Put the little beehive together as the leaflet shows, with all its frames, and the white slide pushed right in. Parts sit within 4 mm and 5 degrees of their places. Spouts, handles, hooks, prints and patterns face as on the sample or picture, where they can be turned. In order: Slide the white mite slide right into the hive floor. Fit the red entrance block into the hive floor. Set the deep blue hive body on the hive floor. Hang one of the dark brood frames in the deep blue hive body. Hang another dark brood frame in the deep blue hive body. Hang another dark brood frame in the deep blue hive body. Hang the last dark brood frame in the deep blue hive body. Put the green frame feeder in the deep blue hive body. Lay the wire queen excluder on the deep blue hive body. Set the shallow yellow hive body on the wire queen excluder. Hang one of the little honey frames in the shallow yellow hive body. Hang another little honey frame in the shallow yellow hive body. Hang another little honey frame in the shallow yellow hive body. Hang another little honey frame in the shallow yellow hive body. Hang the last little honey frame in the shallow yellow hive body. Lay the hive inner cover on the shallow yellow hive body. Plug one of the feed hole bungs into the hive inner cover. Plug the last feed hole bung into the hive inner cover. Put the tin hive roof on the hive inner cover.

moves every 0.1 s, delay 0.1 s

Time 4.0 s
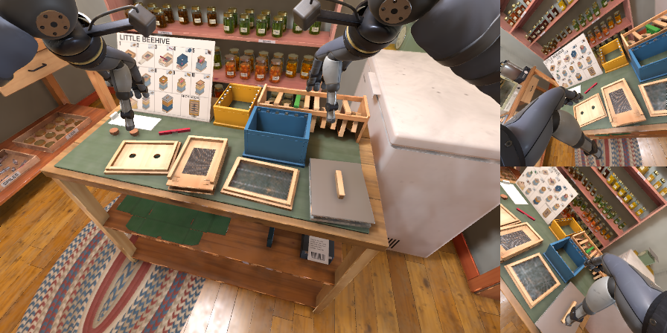C546 R536559353500600500488500599096t515488623i521606624m504606625r487607622l472604602e609544305 L443562350500600500513500401096t515512623i521394624m504394625r487393622l472396602e385547284

hold
B500500503
B501500510
B502500521
L498500500 B502500533
R497500500 B503500543
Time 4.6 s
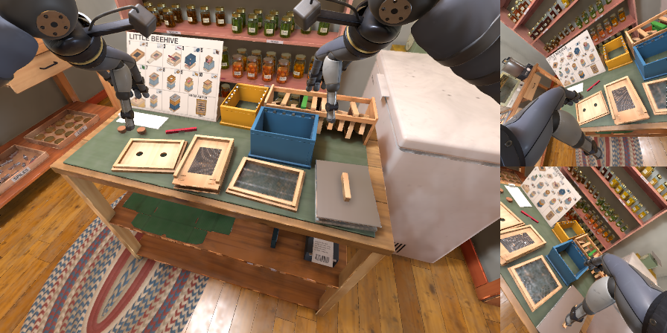C546 R536559353500600500488500599096t515488623i521606624m504606625r487607622l472604602e609544303 L443562350500600500513500401096t515512623i521394624m504394625r487393622l472396602e386547285

L498500499 B504500551
B505500558
L499500500 B505500564
B505500570
R499499500 L499500499 B506500575
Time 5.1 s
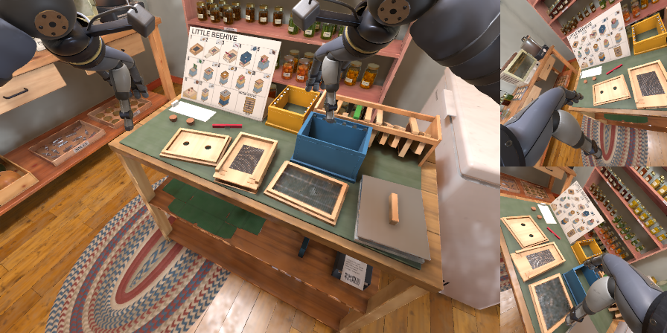C546 R535559353500600500488500599096t515488623i521606624m504606625r487607622l472604602e611544302 L443562350500600500513500401096t515512623i521394624m504394625r487393622l472396602e387547286

B506500578
R499500500 B506500579
B506500579
B506500578
B506500575
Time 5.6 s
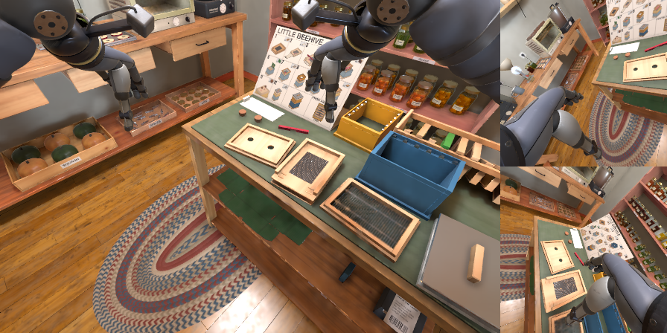C546 R535559353500600500488500599096t515488623i521606624m504606625r487607622l472604602e608544305 L443562350500600500513500401096t515512623i521394624m504394625r487393622l472396602e385547283

B506500570
B506500565
B505500558
B504500550
B503500541
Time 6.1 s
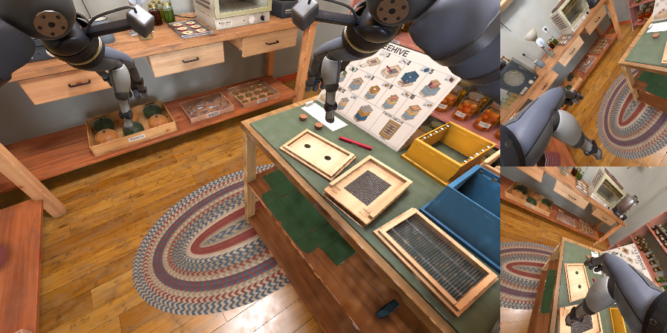C546 R535559353500600500488500599096t515488623i521606624m504606625r487607622l472604602e609544305 L443562350500600500513500401096t515512623i521394624m504394625r487393622l472396602e385547283

B502500531
R502500499 L502499500 B502500521
B501500510
R502500500 L502500501 B503500502
B510500498
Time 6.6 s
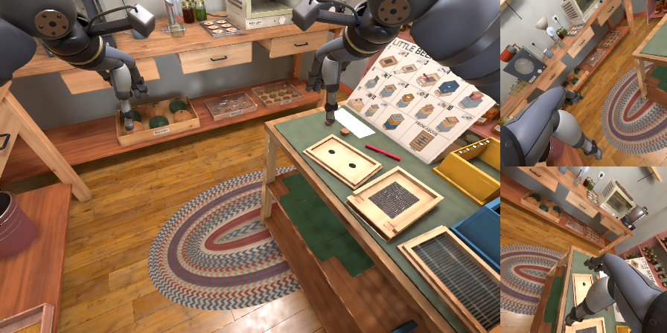C546 R536559353500600500488500599096t515488623i521606624m504606625r487607622l472604602e609544305 L443562350500600500513500401096t515512623i521394624m504394625r487393622l472396602e385547284

B520500498
B530500498
B538500498
B546500497
B553500497
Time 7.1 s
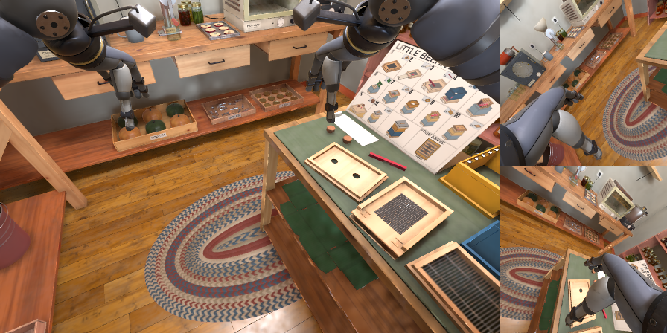C546 R536559353500600500488500599096t515488623i521606624m504606625r487607622l472604602e609544305 L443562350500600500513500401096t515512623i521394624m504394625r487393622l472396602e385547284

B559500496
B563500495
B566500494
B568500494
B568500494
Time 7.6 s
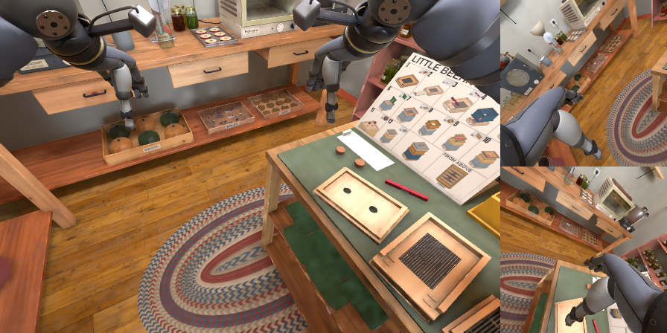C546 R536559353500600500488500599096t515488623i521606624m504606625r487607622l472604602e609544305 L443562350500600500513500401096t515512623i521394624m504394625r487393622l472396602e385547283

B566500494
B562500495
B559500495
B553500496
B546500496
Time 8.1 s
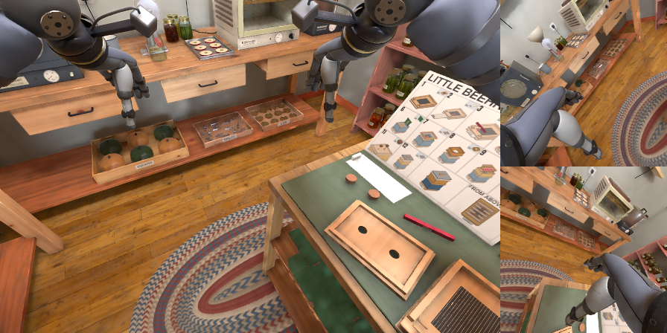C545 R536559355500600500488500599096t515488623i521606624m504606625r487607622l472604602e609545306 L443562352500600500513500401096t515512623i521394624m504394625r487393622l472396602e386548285

R503502502 B538500496
B529500497
B519500498
B509500499
B502500498
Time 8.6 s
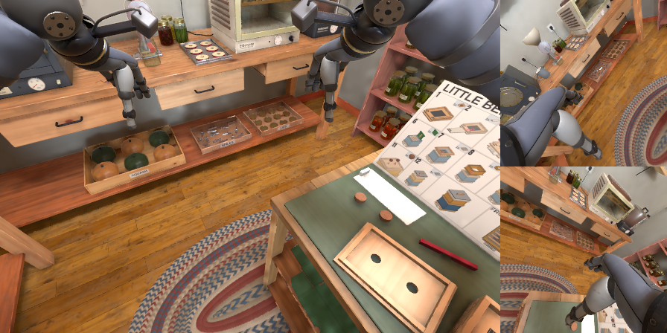C545 R536559355500600500488500599096t515488623i521606624m504606625r487607622l472604602e608545307 L443562352500600500513500401096t515512623i521394624m504394625r487393622l472396602e386548286

B500500494
B500500488
B500500481
B500500474
R501502502 L501502502 B500500467
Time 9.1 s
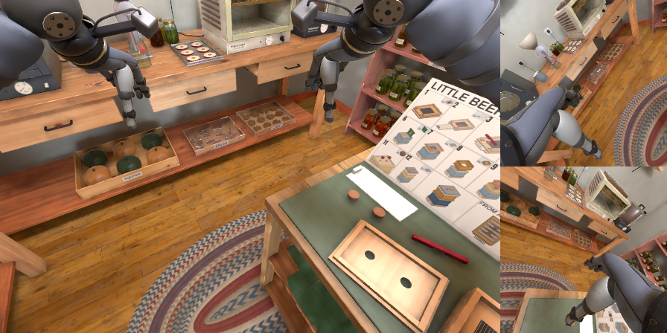C545 R536559355500600500488500599096t515488623i521606624m504606625r487607622l472604602e608545308 L443562352500600500513500401096t515512623i521394624m504394625r487393622l472396602e386548287

B501500461
B501500455
L501501503 B501500450
B500500446
B500500442
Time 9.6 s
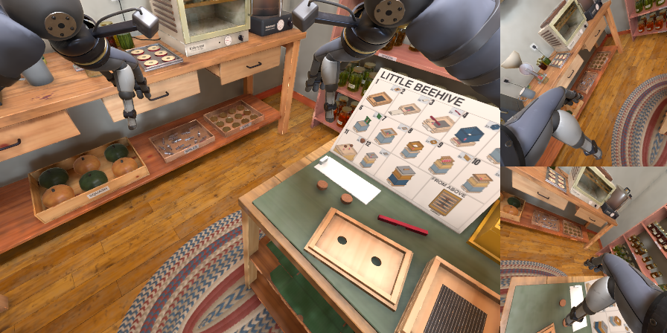C545 R536560355500600500488500599096t515488623i521606624m504606625r487607622l472604602e608546308 L443562352500600500513500401096t515512623i521394624m504394625r487393622l472396602e386548287

R501501500 L501501500 B499500438
B499500434
B499500430
B500500427
B500500424
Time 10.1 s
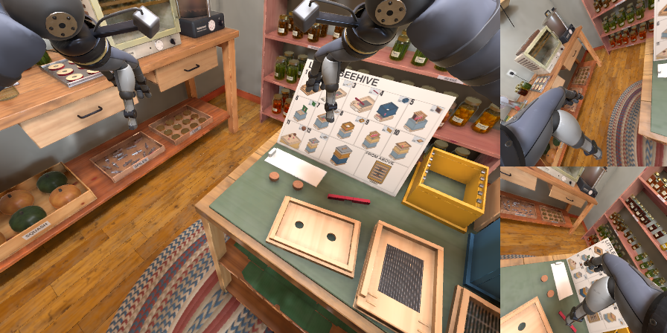C545 R536560355500600500488500599096t515488623i521606624m504606625r487607622l472604602e608546308 L443562352500600500513500401096t515512623i521394624m504394625r487393622l472396602e386548287

B500500421
B500500419
B500500418
B500500416
B500500415
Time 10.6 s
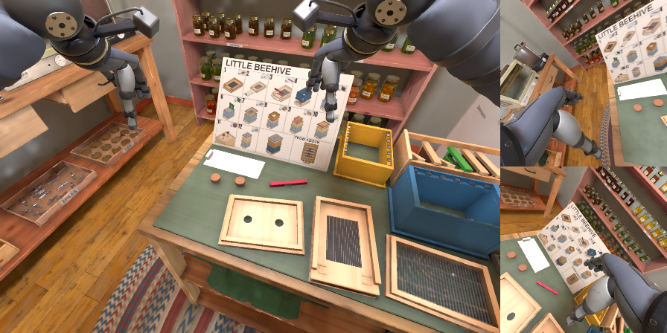C546 R536560355500600500488500599096t515488623i521606624m504606625r487607622l472604602e604545310 L443562352500600500513500401096t515512623i521394624m504394625r487393622l472396602e382548282

B500500415
R489495491501500499500 L489499492 B500500416
R490495493 B500500418
B500500419
B500500420
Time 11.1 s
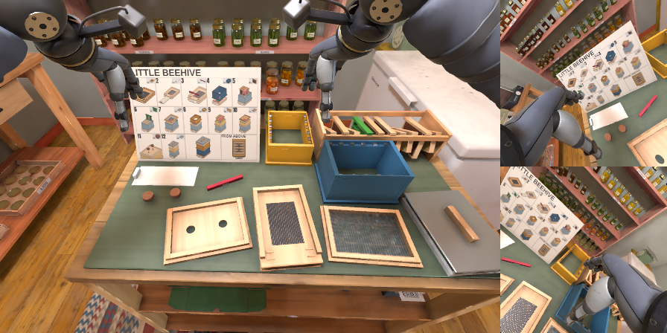C546 R533559352500600500488500599096t515488623i521606624m504606625r487607622l472604602e600544310 L440562350500600500513500401096t515512623i521394624m504394625r487393622l472396602e378548279

B500500422
B500500424
B500500428
B500500432
B500500437
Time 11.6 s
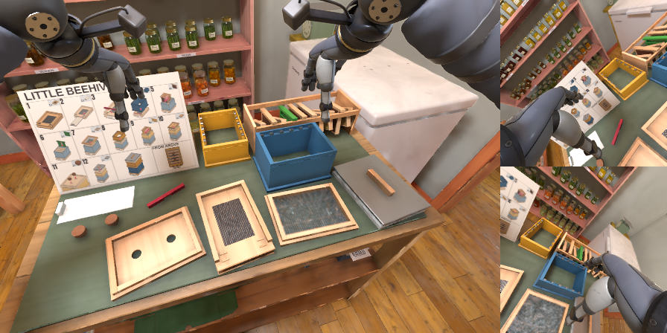C546 R532559352500600500488500599096t515488623i521606624m504606625r487607622l472604602e602544306 L440562350500600500513500401096t515512623i521394624m504394625r487393622l472396602e379548282

B500500440
L498502500 B500500445
B500500450
R497500499 B500500456
B500500461
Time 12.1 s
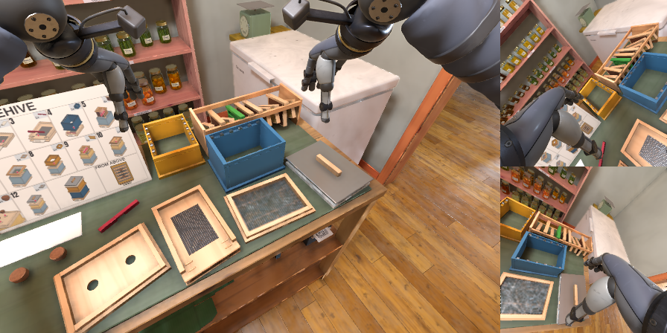C546 R532559352500600500488500599096t515488623i521606624m504606625r487607622l472604602e602544306 L439562350500600500513500401096t515512623i521394624m504394625r487393622l472396602e379548281

B500500466
R498501500 B500500472
L498501499 B500500479
B500500485
R496501500 L496501499 B500500491
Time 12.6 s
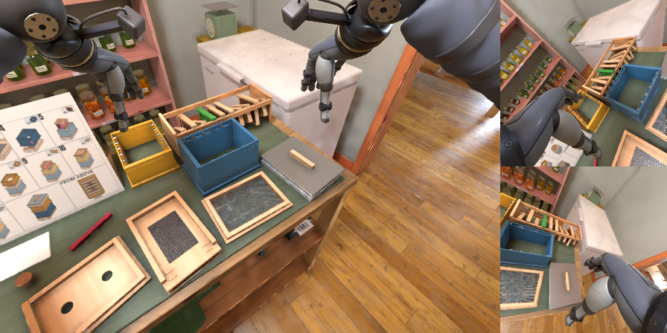C546 R532559352500600500488500599096t515488623i521606624m504606625r487607622l472604602e602544306 L439562349500600500513500401096t515512623i521394624m504394625r487393622l472396602e379548281

hold
hold
hold
hold
L489507493500503500500t500495501i500505501m500506500r500506500l500504502
L477514487501506500500t500489501i500512501m500512500r500512500l500509505
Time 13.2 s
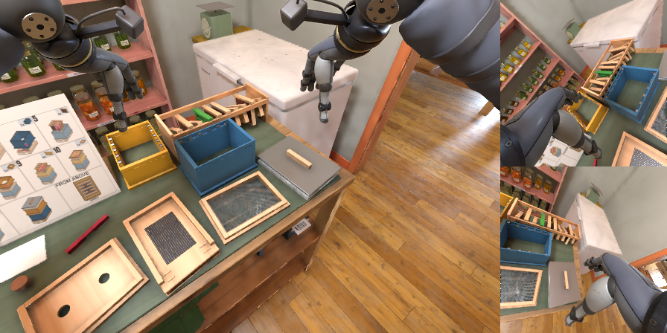C546 R532559352500600500488500599096t515488623i521606624m504606625r487607622l472604602e601544306 L439562349500600500512500401096t515512623i521395624m504394625r488393622l472396602e377549279

L466519481501508500500t500488501i500513501m500512500r500512500
L460523477501510500500t500487500i500511500m500512500r500512500l500506503
R498500499 L458526475501512499500t500488500i500511500m500512500r500512500l501509503
L457526475501512499500t500488500i500511500m500512500r500512500l501510502
L457526475501511500500t500488500i500511500m500512500r500512500l500511501
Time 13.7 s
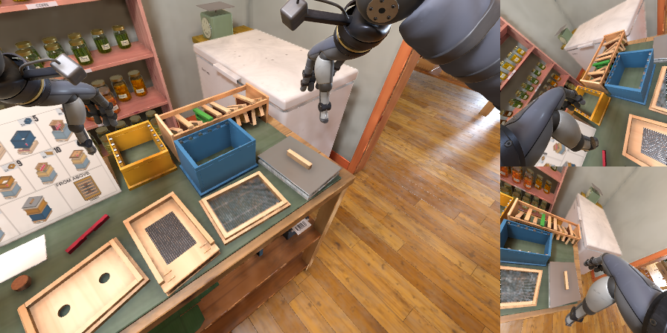C546 R532559352500600500488500599096t515488623i521606624m504606625r487607622l472604602e602544306 L422572339500600502496502400067t515494624i521412626m504412625r488411622l472407608e365556259

L458526476501512500500t500489500i500512500m500512500r500512500l500513500
R499501500 L458526476501512499500t500490500i500512500m500512500r500512500l500512500
L457527475500512499500t500491500i500506500m500505500r500505500l500511500
L456527474500512500500t500496500i500505500m500505500r500505500l500505500
R498501500 L456526475501512500500t500497500i500503500m500504500r500503500l500503500
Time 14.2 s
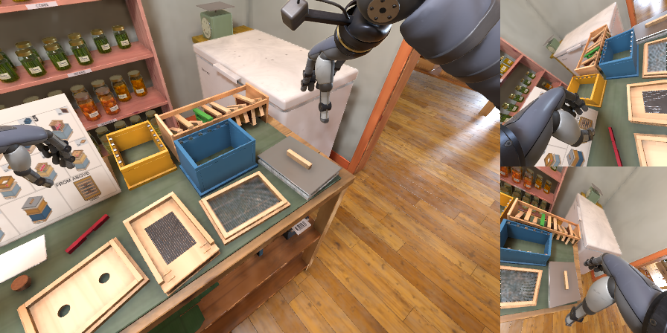C546 R532559352500600500488500599096t515488623i521606624m504606625r487607622l472604602e602544306 L397587324501600504472504404032t515477625i521430626m504429625r488429622l472428609e358553222

L457526475501512499500t500498499i500503499m500501499
L457526475501512499500t501488497i500507498m500503499
L457527476501512500500t500498500i500502500m500501500e503495481
L457527476501512500500t500493499i500504500m500503500e503498485
L457526475501512499500t499504502i500497501m500500501e502499490
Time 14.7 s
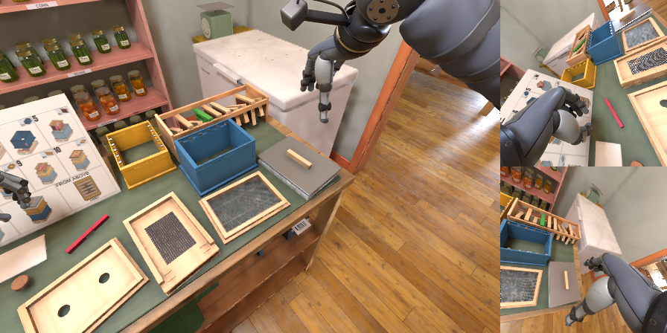C546 R532559352500600500488500599096t515488623i521606624m504606625r487607622l472604602e602544306 L374600310503600506452506412020t516470623i521436625m504433625r488432622l472430609e360548208

L457526475500512499500
L457526475501512500500m500499500
L457527475501512500500t500502500
L457527475500512500500i500499500
L457527476500512499500
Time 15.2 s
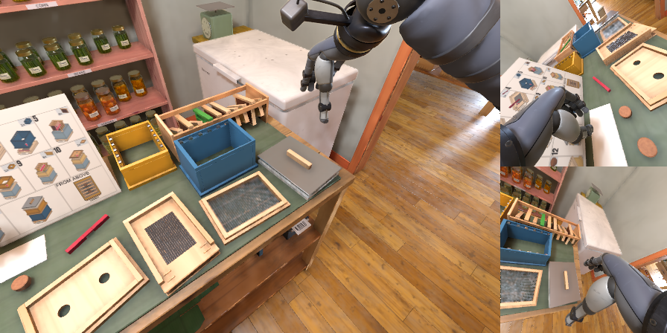C546 R532559352500600500488500599096t515488623i521606624m504606625r487607622l472604602e602544306 L351614296506600507434509425024t515473625i521434625m504433625r488432622l472430609e360550210

L457527477500512499500
L458526478500511500500
R499501500 L465522482500509500500
L473516487500506500500
L484510493500503500500
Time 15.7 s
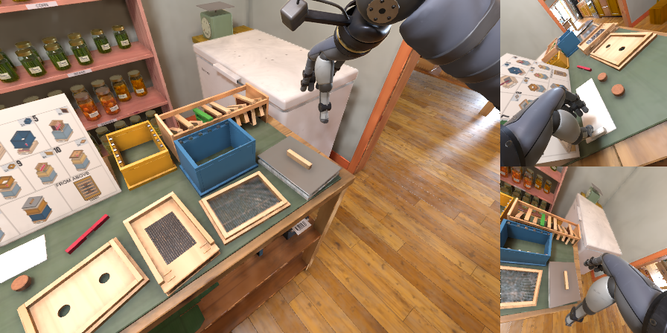C546 R532560352500600500488500599096t515488623i521606624m504606625r487607622l472604602e602544306 L332626284509599506421511440025t515473625i521433625m504433625r488432622l472430609e358557223

hold
L496502499
R498500500
hold
hold
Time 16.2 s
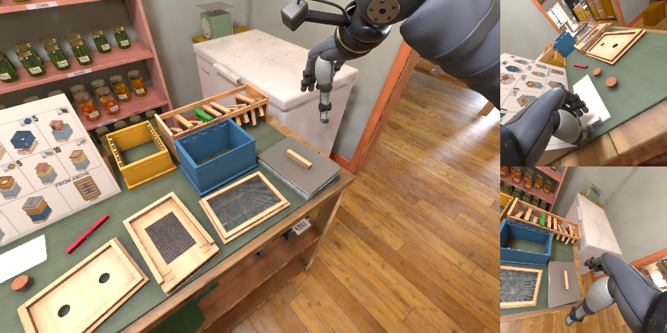C546 R532559352500600500488500599096t515488623i521606624m504606625r487607622l472604602e602544306 L330627283508599506420511441025t515473625i521433625m504433625r488432622l472430609e358557224

L496504501
L495505501
hold
hold
hold
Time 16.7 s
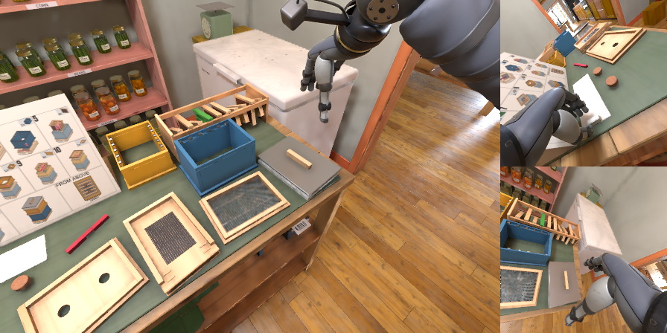C546 R532559352500600500488500599096t515488623i521606624m504606625r487607622l472604602e602544306 L330627283508599506420511441025t515473625i521433625m504433625r488432622l472430609e358558225

L497509500
L498515501
L498517501
L497515500
L497510500
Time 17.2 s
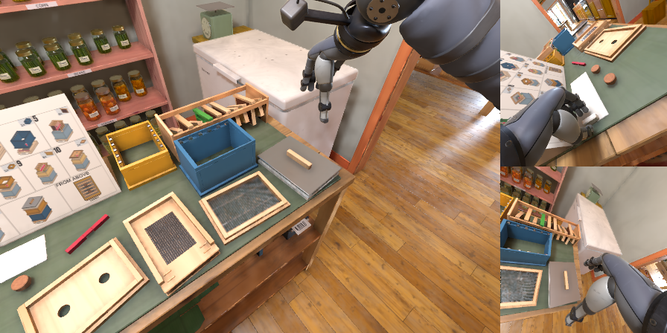C546 R532559352500600500488500599096t515488623i521606624m504606625r487607622l472604602e602544306 L330632283508599506420511441025t515473625i521433625m504433625r488432622l472430609e358560227

hold
hold
Lt500495500i500504500m500504500r500504500l500504500
Lt500494500i500505500r500505500l500505500
Li500505500m500505500r500505500l500505500
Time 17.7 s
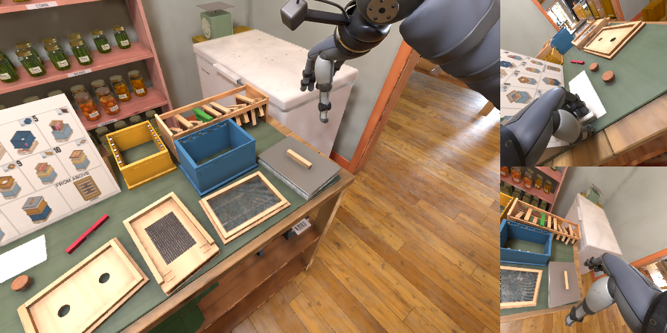C546 R532559352500600500488500599096t515488623i521606624m504606625r487607622l472604602e602544306 L330633283508599506420510441019t515470625i521436626m504436625r488435622l472433609e358560227

Lt500495500i500505500m500505500r500505500l500505500
Lt500495500i500505500m500505500r500505500l500505500
Lt500495500i500506500m500505500r500505500l500505500
Lt500499500i500506500m500505500r500505500l500505500
Lt500496498i500502499m500500499r500505500l500505500
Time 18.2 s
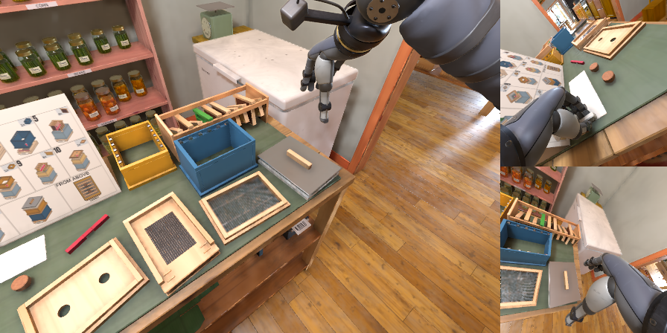C546 R532559352500600500488500599096t515488623i521606624m504606625r487607622l472604602e601544306 L330633283508599506420511441009t515466625i521442626m504442626r488443622l472441609e358560227

Lt501491497i500503498m500500499r500504500
Lt501488496i500503498m500500499
Lt501490497m500502499
Li499506498m500503499l500501500
L497501501t501492498
L497493501
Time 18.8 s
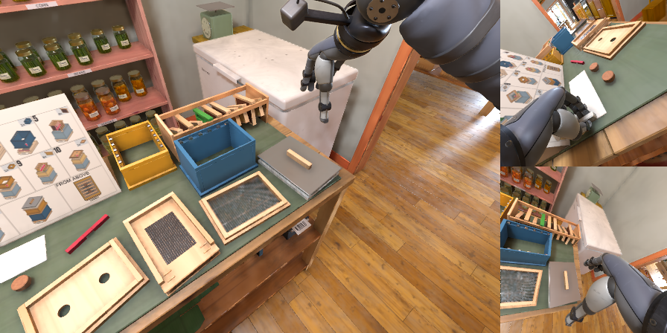C546 R532559352500600500488500599096t515488623i521606624m504606625r487607622l472604602e602544306 L330633283508599506420510441007t515464624i521442626m504441625r488447622l472445609e358560227

L497483500
L497472500
L497466499
L498471500
L498480501
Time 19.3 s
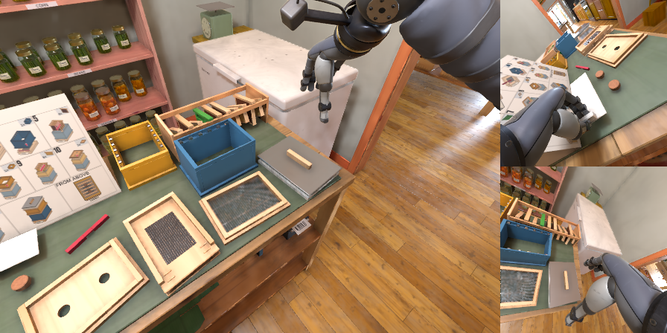C546 R532559352500600500488500599096t515488623i521606624m504606625r487607622l472604602e601544306 L330619283508599506420510441007t515464624i521442626m504441625r488447622l472445609e358555221

R498501500 L497491501
hold
hold
hold
L497502500
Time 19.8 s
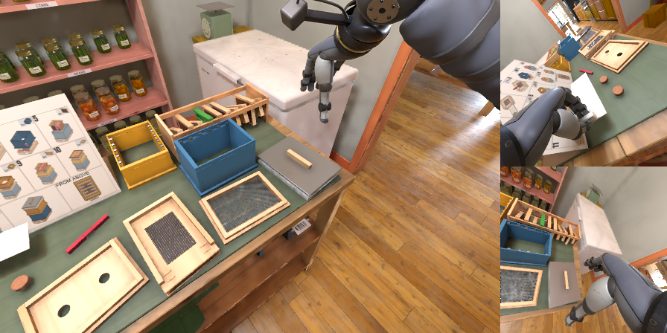C546 R532559352500600500488500599096t515488623i521606624m504606625r487607622l472604602e602544306 L330615283508599506420510441007t515464624i521442626m504441625r488447622l472445609e358554220

R499498500e511501492 L497499500e501492489
R499492500e511495492 L497494500e501487489
R498485500e511489492 L497487500e501480489
R498481499e510484492 L497482500e501476489
R498476499e510482493 L497478500e501475488
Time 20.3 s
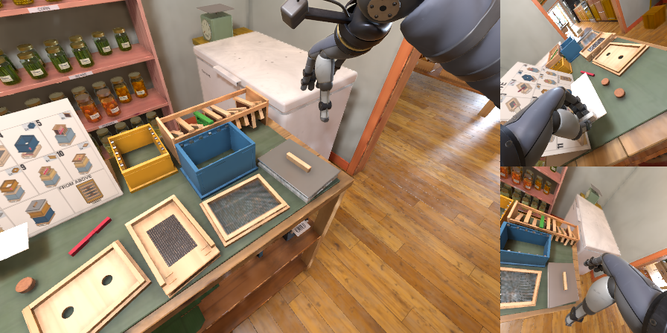C546 R532559352500600500488500599096t515488623i521606624m504606625r487607622l472604602e601543306 L330614283508599506420510441007t515464624i521442626m504441625r488447622l472445609e358554220

R499477500e510483493 L497479500e501475488
R498480500e511484492 L497481500e501475489
R498482500e511484492 L497483501e501475489
R498479500e511483492 L497481501e501475489
R499480500e512484491 L497482500e501475489
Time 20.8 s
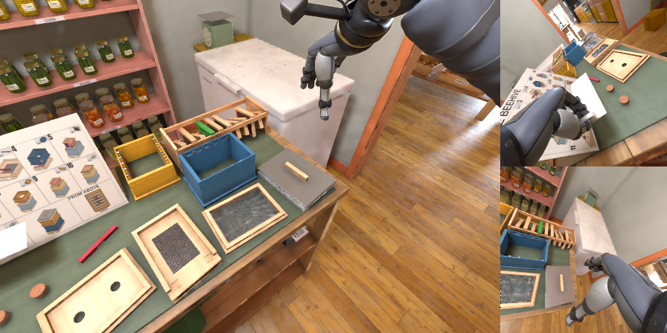C546 R532558352500600500488500599096t515488623i521606624m504606625r487607622l472604602e601543306 L330613283508599506420510441007t515464624i521442626m504441625r488447622l472445609e358554220

R499481500e512484491 L497482500e501475489
R499481500e512484491 L497482500e501475489
R498481500e511484492 L497482501e501475489
R498480500e511484492 L496482500e501475489
R498481500e512484491 L496483500e501475489
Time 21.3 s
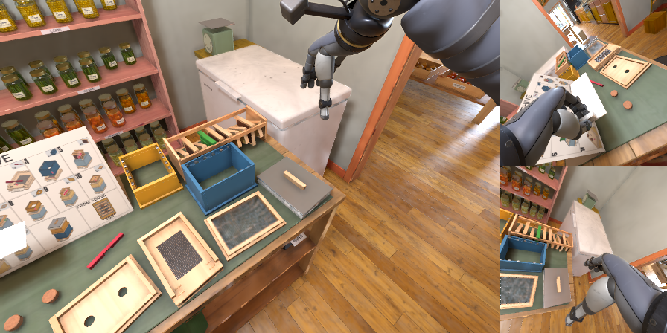C546 R532558352500600500488500599096t515488623i521606624m504606625r487607622l472604602e601544306 L330613283508599506420510441007t515464624i521442626m504441625r488447622l472445609e358555220

R498481500e512484491 L497483500t500492498m500504498e501475489
R498481500e512485491 L497483501e501475489
R498481500e512485491 L497483501e501475489
R499484500e513486491 L497486501e501476489
R499490500e514490490 L497491500e501478490
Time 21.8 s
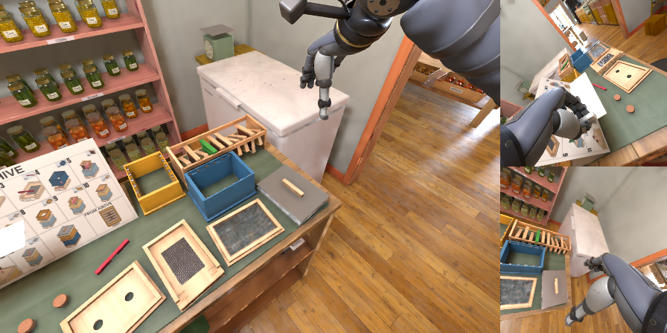C546 R531558352500600500488500599096t515488623i521606624m504606625r487607622l472604602e600543306 L330614283508599506420510441007t515464624i521442626m504441625r488447622l472445609e358554220

R498496500 L497497500
R498500500
hold
hold
hold
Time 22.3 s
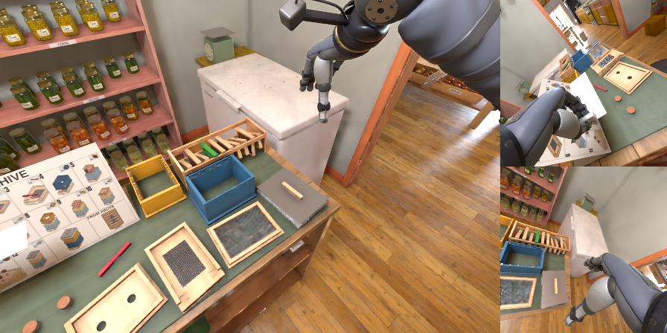C546 R531559352500600500488500599096t515488623i521606624m504606625r487607622l472604602e601544306 L330615283508599506420510441007t515464624i521442626m504441625r488447622l472445609e358554220

B500500499
B495500493
B486500482
B474501468
R501498494 L498500498 B464501455
R502498493 L499499497 B455502445
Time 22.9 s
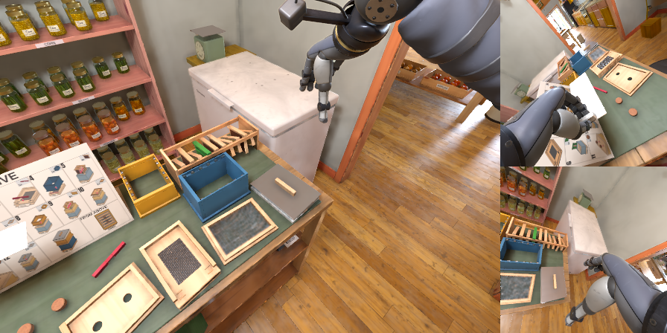C546 R532560352500600499488501599096t515488623i521606624m504606625r487607622l472604602e604543300 L330615283509599506420510441007t515464624i521442626m504441625r488447622l472445609e359554219

R501499495 B449503437
L497502500 B444504430
B441504428
B440504428
B441504429
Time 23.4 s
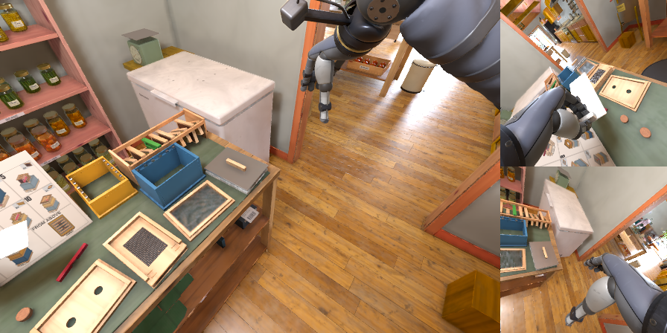C546 R532559352500600500488500599096t515488623i521606624m504606625r487607622l472604602e604544299 L330615284508599506420510441007t515464624i521442626m504441625r488447622l472445609e358555221

B445504433
B450503440
B458502450
B467502458
L498501495 B477501471
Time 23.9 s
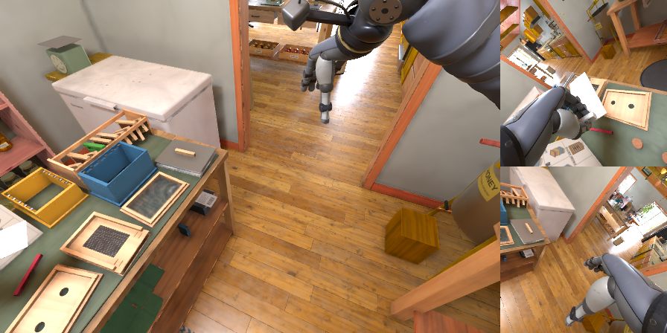C546 R532560351500600500488500599096t515488623i521606624m504606625r487607622l472604602e603544303 L330615283508599506420510441007t515464624i521442626m504441625r488447622l472445609e359554217

R500498495 B487501486
L497501496 B498501497
B508501499
B517501497
B525500493
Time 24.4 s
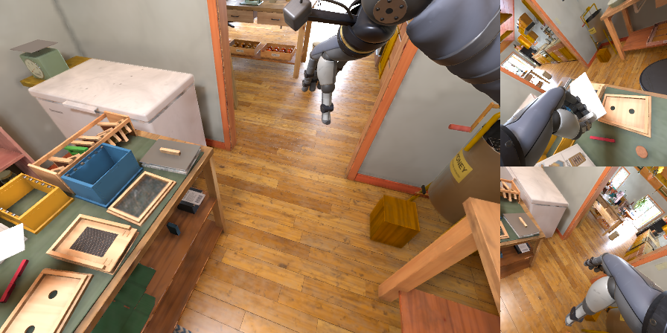C546 R532559350500600500488500599096t515488623i521606624m504606625r487607622l472604602e603544305 L330615281508599507420511441007t515464624i521442626m504441625r488447622l472445609e359554218

B532500491
B538500490
B545500490
B552500488
R503505507 L503501505 B557499488
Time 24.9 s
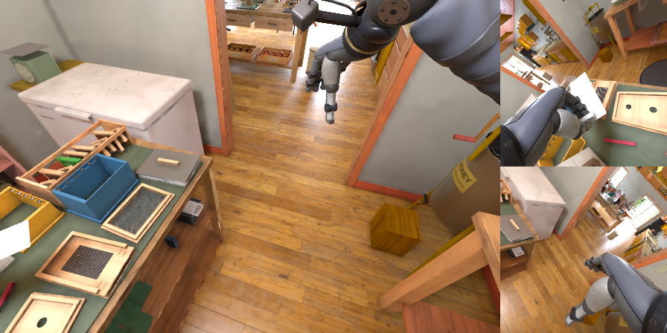C546 R536559353500600500488500599096t515488623i521606624m504606625r487607622l472604602e609545309 L334615284509599507420511441007t515464624i521442626m504441625r488447622l472445609e363553223

B562499488
B565499489
B567499489
B568499488
B570499488
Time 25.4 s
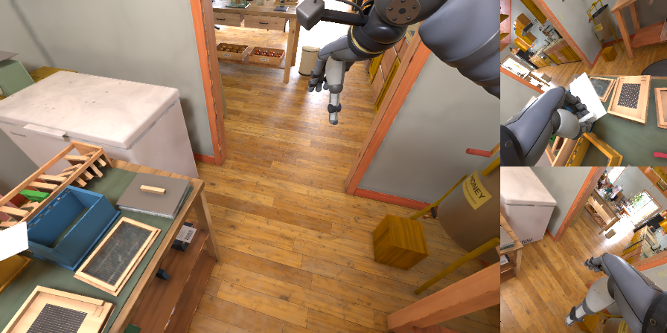C546 R536559350500600500488500599096t515488623i521606624m504606625r487607622l472604602e610544302 L334615281509599506420511441007t515464624i521442626m504441625r488447622l472445609e364552214

B570499489
B569499489
B567499490
R500498494 B563499491
B559499491
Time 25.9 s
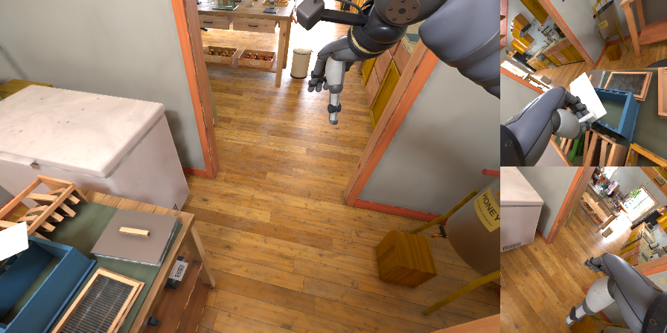C546 R536559350500600499488501599096t515488623i521606624m504606625r487607622l472604602e610544303 L334615281509599506420510441007t515464624i521442626m504441625r488447622l472445609e363552216

B554499492
B549499493
B543500495
B536500496
B528500496
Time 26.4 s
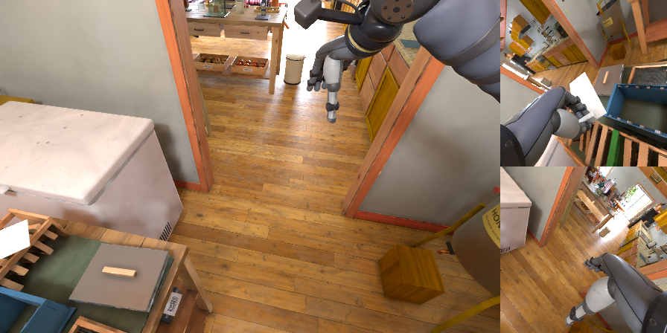C546 R536559353500600500488500599096t515488623i521606624m504606625r487607622l472604602e609544306 L334615284509599506420511441007t515464624i521442626m504441625r488447622l472445609e363553218

B521500495
B513500498
hold
B500500503
B499500508
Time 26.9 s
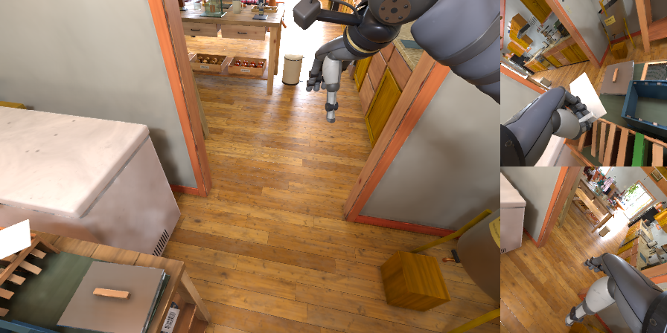C546 R536559353500600500488500599096t515488623i521606624m504606625r487607622l472604602e608544305 L334615284509599506420510441007t515464624i521442626m504441625r488447622l472445609e363553217

B499500515
B500500520
B500500525
B500500529
R499499499 B500500534
